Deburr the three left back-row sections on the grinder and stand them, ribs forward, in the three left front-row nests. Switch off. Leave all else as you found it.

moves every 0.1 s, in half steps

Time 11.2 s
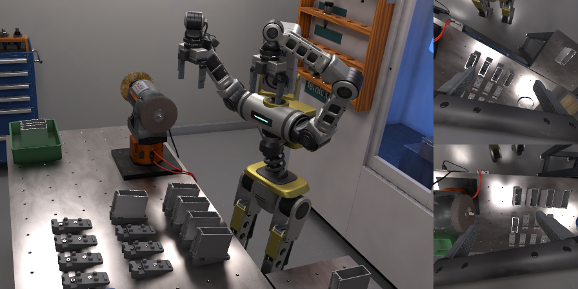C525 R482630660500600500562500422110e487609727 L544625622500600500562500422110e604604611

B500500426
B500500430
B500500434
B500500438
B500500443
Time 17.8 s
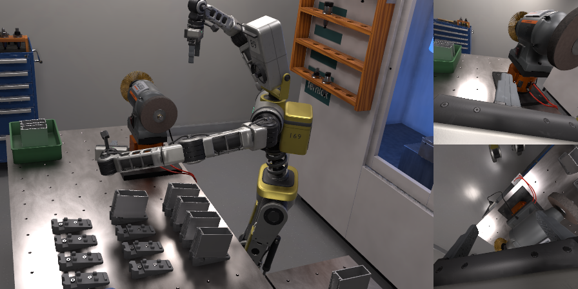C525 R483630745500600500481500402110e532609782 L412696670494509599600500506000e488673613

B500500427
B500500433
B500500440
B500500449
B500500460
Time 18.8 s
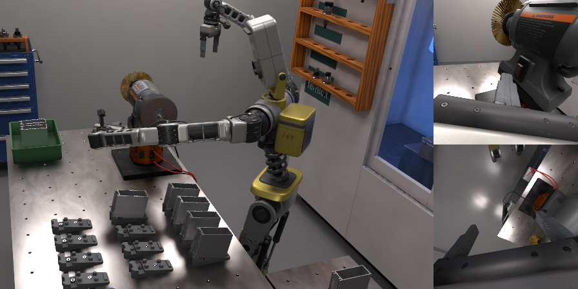C525 R497630767500600500456500410110e556609791 L409696712520509598598500480000e466673641

hold
L502500503
L508496517500502500500
L516492531500506500500
L522488543500508500500
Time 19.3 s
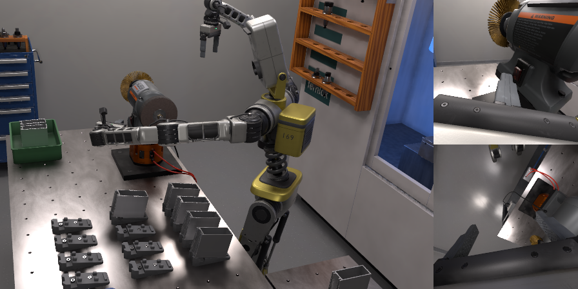C525 R497630767500600500456500410110e556609791 L412695717523509597597500477000e466672641

L524488545500508500500
L522492533500506500500
L520496520
L517498510
L515500506
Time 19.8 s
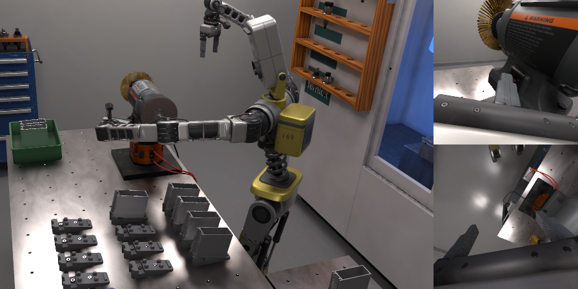C525 R497630767500600500456500410110e556609791 L416693723526509596597500474000e466670641

L511502504
L504504502
L488504494
L474506485
L468508464500496500500
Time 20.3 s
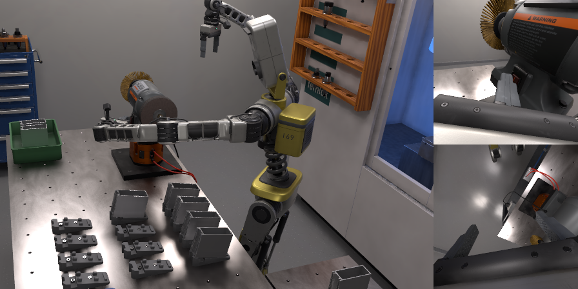C525 R497630767500600500456500410110e556609791 L414693722526509596597500474000e465671643

L472512446500490500500
L480510447500490500500
L490508463500494500500
L494504482
L498502494500498500500
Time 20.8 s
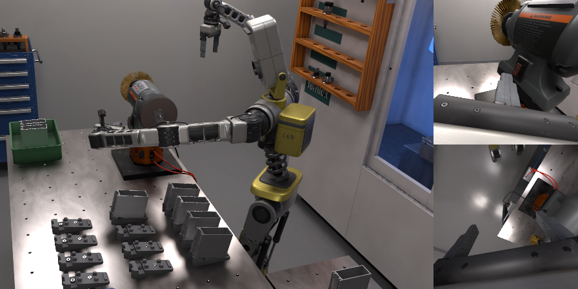C525 R497630767500600500456500410110e556609791 L410695711520509598598500480000e466673639

hold
hold
hold
B500500506
B500500517
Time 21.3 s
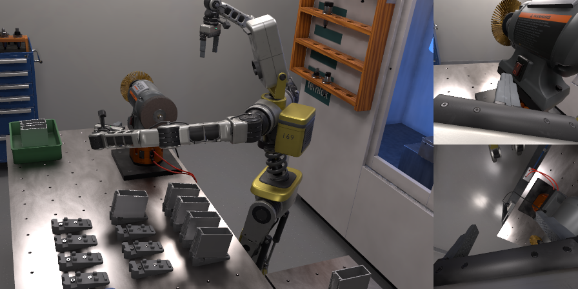C525 R497630767500600500456500410110e556609791 L410696711519509598598500481000e467673638

B500500531
L499500496 B500500544
R498500497 L499500496 B500500555
B500500564
L500500497 B500500571
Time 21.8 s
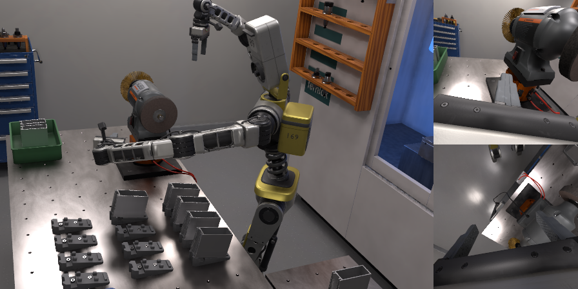C525 R485630750500600500475500403110e541609786 L411695677499509600600500501000e479673620

B500500574
B500500575
B500500572
B500500568
B500500560
